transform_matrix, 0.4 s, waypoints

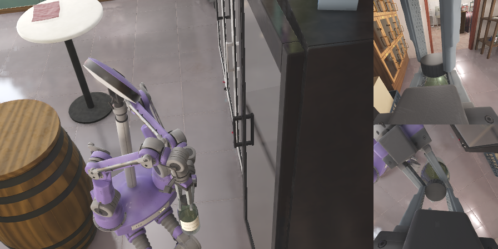R 326 30 1056, -1 0 -100, 98 22 -1, 40. L 339 19 1022, 75 -64 -17, -65 -76 0, 35. Camera 1251 -474 2464, -62 38 -69, 60 79 -11
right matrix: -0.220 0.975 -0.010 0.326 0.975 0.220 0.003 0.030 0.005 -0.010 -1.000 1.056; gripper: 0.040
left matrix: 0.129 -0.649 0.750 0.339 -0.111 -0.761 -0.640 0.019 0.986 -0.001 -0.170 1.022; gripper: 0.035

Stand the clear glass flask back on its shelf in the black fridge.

right matrix: -0.888 0.459 -0.002 0.326 0.459 0.888 0.002 0.030 0.003 0.001 -1.000 1.059; gripper: 0.000
left matrix: 0.137 -0.657 0.742 0.339 -0.118 -0.754 -0.646 0.018 0.984 0.000 -0.181 1.024; gripper: 0.000
